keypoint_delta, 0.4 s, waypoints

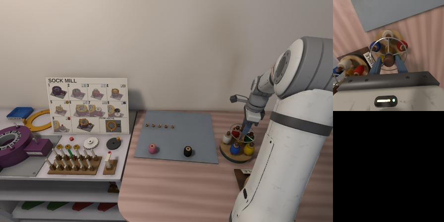R 360 552 516, 0 100 0, 30 0 96, 39. Base. Camera 721, 0 65 76, 100 0 0

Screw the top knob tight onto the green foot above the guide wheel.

R500500500550501507449501493 B500500500
